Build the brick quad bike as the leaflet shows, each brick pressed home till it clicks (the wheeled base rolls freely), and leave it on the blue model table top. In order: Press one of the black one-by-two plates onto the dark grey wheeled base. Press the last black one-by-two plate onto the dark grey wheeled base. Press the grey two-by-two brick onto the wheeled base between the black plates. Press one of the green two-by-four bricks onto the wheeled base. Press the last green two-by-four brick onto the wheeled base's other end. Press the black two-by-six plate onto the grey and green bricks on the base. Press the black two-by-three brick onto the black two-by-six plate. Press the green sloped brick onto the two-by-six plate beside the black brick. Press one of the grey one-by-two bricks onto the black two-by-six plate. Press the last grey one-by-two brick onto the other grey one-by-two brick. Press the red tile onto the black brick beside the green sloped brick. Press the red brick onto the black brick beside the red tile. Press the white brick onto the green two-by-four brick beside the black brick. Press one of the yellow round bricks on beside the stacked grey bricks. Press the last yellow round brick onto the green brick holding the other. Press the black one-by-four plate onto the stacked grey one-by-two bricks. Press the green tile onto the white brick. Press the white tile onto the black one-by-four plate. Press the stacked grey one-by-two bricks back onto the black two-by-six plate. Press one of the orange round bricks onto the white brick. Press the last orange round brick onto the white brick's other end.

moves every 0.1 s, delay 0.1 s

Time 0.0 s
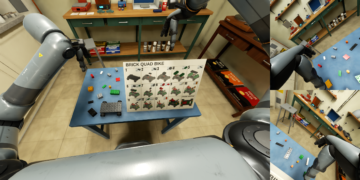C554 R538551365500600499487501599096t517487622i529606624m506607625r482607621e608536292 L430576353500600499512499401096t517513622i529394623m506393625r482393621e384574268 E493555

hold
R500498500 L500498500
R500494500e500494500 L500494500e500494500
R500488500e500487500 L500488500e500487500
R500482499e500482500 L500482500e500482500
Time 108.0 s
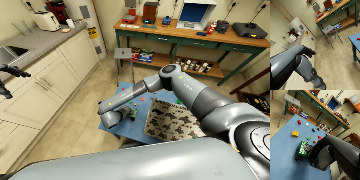C554 R478654307500600501556500583026t516525623i525567624m506567624r487540558e538564317 L369573312500600500513500401096t517513622i529394623m506393625r482393621e380585222 E493555

R524496515500484500500r500502499
R516501510499492500500
R508505506
R502506502
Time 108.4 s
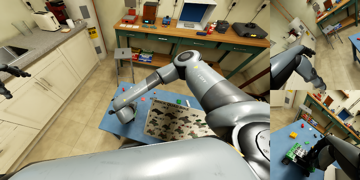C554 R490652314500600500528500596026t516525623i525567624m506567624r486543556e549554320 L369573312500600500513500401096t517513622i529394623m506393625r482393621e380585222 E493555

R500506500
R500504500501500500500
hold
hold
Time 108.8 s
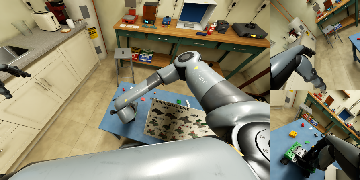C554 R490654315500600500528500596026t516525623i525567624m506567624r486543556e550555320 L369573312500600500513500401096t517513622i529394623m506393625r482393621e380585222 E493555

hold
hold
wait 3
R500501500499499501500
R500503500499499502500
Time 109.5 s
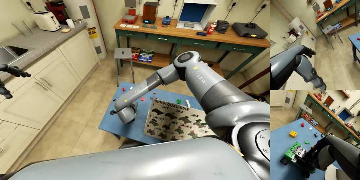C554 R490654315500600500528500596026t516525623i525567624m506567624r486543556e549555320 L369573312500600500513500401096t517513622i529394623m506393625r482393621e380585222 E493555

R500504499
R500503499
R500503500
hold
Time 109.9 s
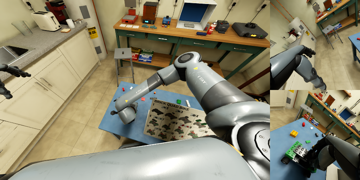C554 R490655315498600499527501596026t516525623i525567624m506567624r486543556e550555320 L369573312500600500513500401096t517513622i529394623m506393625r482393621e380585222 E493555

R500502500
R500502500
hold
hold
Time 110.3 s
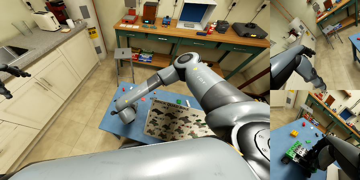C554 R490656315498600499527501596026t516525623i525567624m506567624r486543556e550556320 L369573312500600500513500401096t517513622i529394623m506393625r482393621e380585223 E493555

R500503500
R500505500
R501507500
R501509500
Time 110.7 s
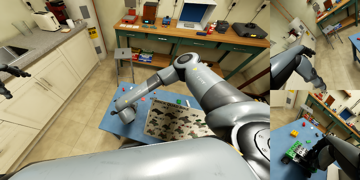C554 R490656315498600500527501596026t516525623i525567624m506567624r486543556e550556320 L369573312500600500513500401096t517513622i529394623m506393625r482393621e380585223 E493555

R501511500
R501511500
hold
hold
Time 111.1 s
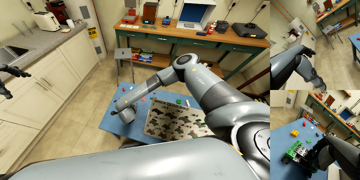C554 R490657316498600500527500596026t516525623i525567624m506567624r486543556e549557320 L369573312500600500513500401096t517513622i529394623m506393625r482393621e380585223 E493555

R502504499t502522494i499489497m500490497
R502499499t501506499i500497499m500497499
R501498500t500499500i500501500m500501500
R500498500t500499500i500501500
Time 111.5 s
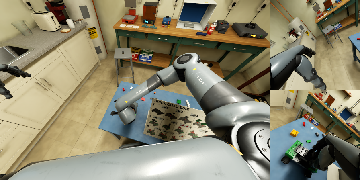C554 R490657315498600499527501596028t516524623i525568624m506568624r486543556e550556319 L369573312500600500513500401096t517513622i529394623m506393625r482393621e380585222 E493555

R500492499t500499500i500502500m500502500
R500487499t500498500i500502500m500502500
R501486500t500494500i501506500m500506500r500499502
R500488500t500495500m500505500r500498506
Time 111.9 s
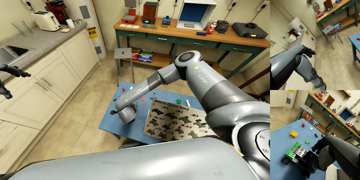C554 R490653315498600499527501596032t516522623i526570624m506570624r486543556e550554320 L369573312500600500513500401096t517513622i529394623m506393625r482393621e380585223 E493555

R500490500r500498507e506496501
R500492500t501500500r500498506
Rr500499505
R500498500
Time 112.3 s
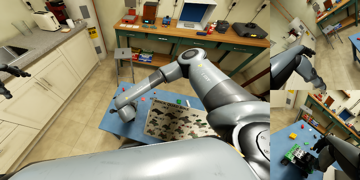C554 R490649315498600499527501596041t516518623i526575624m506575624r487541563e552552320 L369573312500600500513500401096t517513622i529394623m506393625r482393621e380585222 E493555

hold
Rr500500501
hold
Rt500497501i501505502m500497499
Rt499487501i501514502m500484488
Rt500478501i502522501m500471469
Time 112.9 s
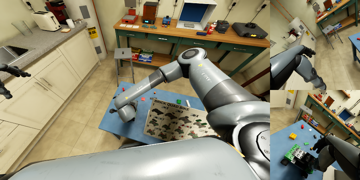C554 R490649315498600499527501596041t517518624i526576625m506574624r487540566e552552320 L369573312500600500513500401096t517513622i529394623m506393625r482393621e380585223 E493555

Rt500475498i502521498m500475460
Rt501481497i502516497m500486468
Rm500498483
Rm500499492
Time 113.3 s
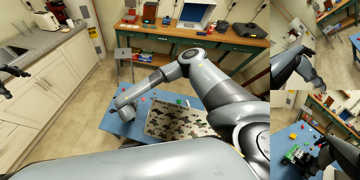C554 R490649315498600499527501596065t517491623i529601625m506544584r487540566e552552320 L369573312500600500513500401096t517513622i529394623m506393625r482393621e380585223 E493555

Rm500500495
Rt500501500i500498501
R503498503t500506501i499490501m500500499
R507495509500502500500t500511501i499488501
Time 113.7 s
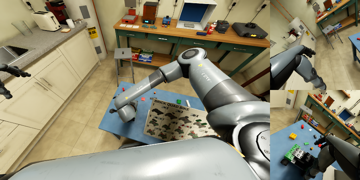C554 R490649315498600499527501596069t517489622i529604624m506544575r487540566e552552320 L369573312500600500513500401096t517513622i529394623m506393625r482393621e380585223 E493555

R515493518500507500500t500514501i499489500
R522494528500513500500t499514501i499489500
R529497537500518500500t500513500i499488500
R535499543500522500500t500513500i499488500
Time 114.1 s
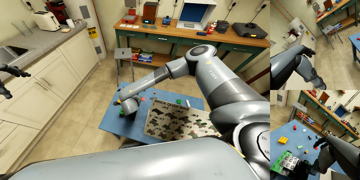C554 R497646324498600500540501592045t517504624i527588625m506544575r487540566e558549320 L369573312500600500513500401096t517513622i529394623m506393625r482393621e380585223 E493555

R541500544500524500500t500501500i500499500
R547500540500525500500t500509499i499492499m500500498r500500499
R552500532500526500500t499500500i500497500m500499500r500500501
R556499524500525500500t500502500i500495500m500500501
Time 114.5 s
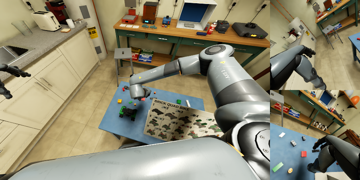C554 R516646342498600500570501571031t517514623i526578625m506544574r487540566e570547318 L369573312500600500513500401096t517513622i529394623m506393625r482393621e380585222 E493555

R559500517500525500500t500500501m500500501r500500501
R561500511500525499500t501512499i499488498m500500498r500500498
R562500508500525499500t500502500i500499500m500500499r500500499
R561500507500525500500t500504499i500497500
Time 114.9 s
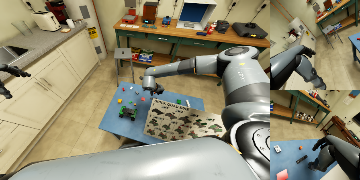C554 R541646348499600500591501541022t517519624i526571624m506544574r487540566e583546313 L369573312500600500513500401096t517513622i529394623m506393625r482393621e380585222 E493555

R561499508500525500500t500496500i501506501m500500501r500500501
R561500507500525499500t500498500
R562500506499525499500
R562500502499525500500
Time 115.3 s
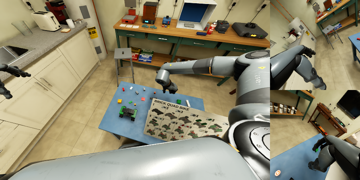C554 R568647351500600501600500504026t517517623i526575625m506544575r487540567e594545306 L369573312500600500513500401096t517513622i529394623m506393625r482393621e380585223 E493555

R558502493500525500500
R552506481500524500500
R537517478500522500500
R520530484500519500500
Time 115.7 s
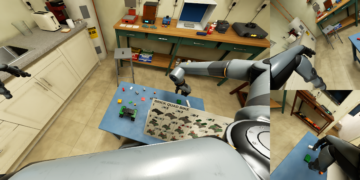C554 R591648347500600500595501468026t517517623i526576625m506544575r487540567e603544298 L369573312500600500513500401096t517513622i529394623m506393625r482393621e380585222 E493555

R508534491500515500500
R502530497500509500500
R500521500500504500500
R500513499
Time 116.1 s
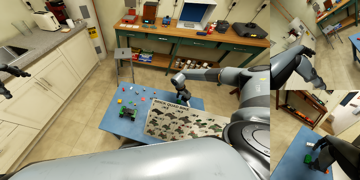C554 R595660343500600500587501451026t517517623i526576625m506544575r487540567e602552298 L369573312500600500513500401096t517513622i529394623m506393625r482393621e380585222 E493555

R500507499
R500504500500500500500
R500503500
hold
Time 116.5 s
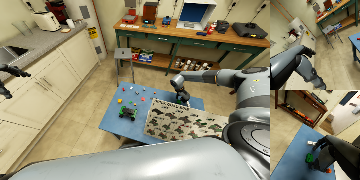C554 R595665343500600500587500450026t517517623i526576625m506544575r487540567e600555300 L369573312500600500513500401096t517513622i529394623m506393625r482393621e380585223 E493555

R500500500
hold
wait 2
R500507500500500499500
R500513500500499499500
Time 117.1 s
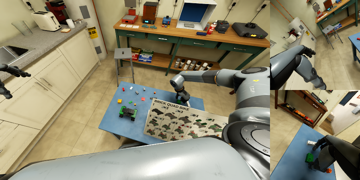C554 R595665343500600500587500450026t517517623i526576625m506544575r487540567e600556300 L369573312500600500513500401096t517513622i529394623m506393625r482393621e380585223 E493555

R501514500
R500511500
R500507500
R500504500
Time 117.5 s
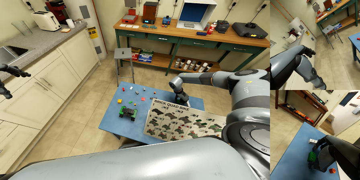C554 R595670343501600500587499451026t517517623i526576625m506544575r487540567e598559301 L369573312500600500513500401096t517513622i529394623m506393625r482393621e380585222 E493555

R501502500
R500501500
hold
hold
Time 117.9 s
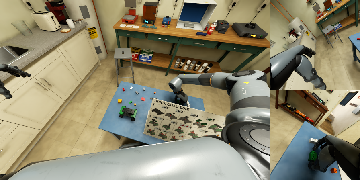C554 R595671343500600500587500451026t517517623i526576625m506544575r487540567e597560301 L369573312500600500513500401096t517513622i529394623m506393625r482393621e380585223 E493555

Rt500503500i500497500
Rt500505500i500495500
Rt500505500
Rt500504500i500495500
Rt500504500i500495500
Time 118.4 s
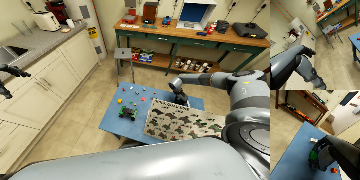C554 R595671343500600500587500451020t517522623i526571625m506544575r487540567e597560301 L369573312500600500513500401096t517513622i529394623m506393625r482393621e380585223 E493555

Ri500495500
Rt500504500i500495500
Rt500508499i499491498m500500499r500500499
Rt502518495i499483494m500500497r500500497
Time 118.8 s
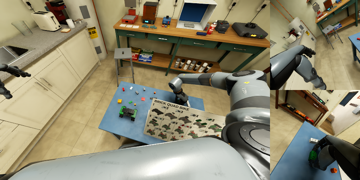C554 R595671343501600500587500451016t517523624i525568625m506544575r487540567e597560301 L369573312500600500513500401096t517513622i529394623m506393625r482393621e380585223 E493555

Rt503526492i498476490
R500499500m500500497r500500497
R500493500t504526492i498475490m500500497r500500497
R499485500t506526492m500500497r500500497
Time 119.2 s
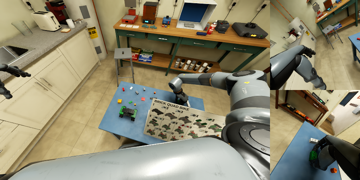C554 R595671343500600500587500451013t515525623i525566625m506544572r487540564e597560301 L369573312500600500513500401096t517513622i529394623m506393625r482393621e380585222 E493555

R494477500500498500500m500500497r500500497
R486472499500495500500
R472471499500487500500m500500497r500501497
R460473499500479500500e497478506
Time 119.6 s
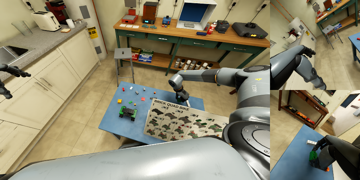C554 R591661343500600501590500456013t514525623i525566625m506544568r487540560e600554300 L369573312500600500513500401096t517513622i529394623m506393625r482393621e380585223 E493555

R453475499500474500500e492482509
R450476498499473500500t507526491m500501498r500501499
R450477498499474500500
R453479498500476499500
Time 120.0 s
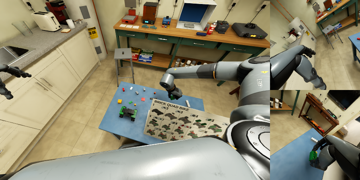C554 R571651342500600500600500493013t515526623i525566625m506544565r487541558e598547302 L369574312500600500513500401096t517513622i529394623m506393625r482393621e380585222 E493555

R458483498500478500500t507526492m500500499r500501499
R464488498500482500500
R471494499500488500500
R479499500500494500500
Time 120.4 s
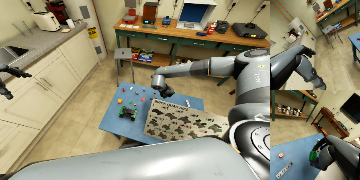C554 R555645342500600500598500520014t515525623i525566625m506545564r486543557e593544307 L369574312500600500513500401096t517513622i529394623m506393625r482393621e380585222 E493555

R489504500
R496506500
R500505500
R501503500
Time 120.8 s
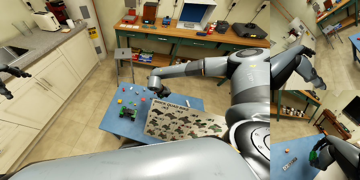C554 R549646342500600500597500526014t515525623i525566625m506545564r486543557e590545309 L369574312500600500513500401096t517513622i529394623m506393625r482393621e380585222 E493555

R501502500
hold
hold
hold
Rt508526491i498475490 B500500502
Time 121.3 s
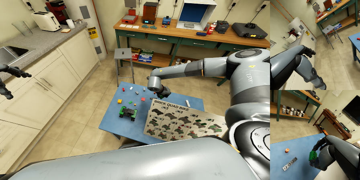C554 R549646342500600500597500525014t515525623i525566625m506545564r486543557e590546309 L369574312500600500513500401096t517513622i529394623m506393625r482393621e380585222 E493555

B500500509
B500500520
R499500500500499500500 L499500499 B500500533
B500500543
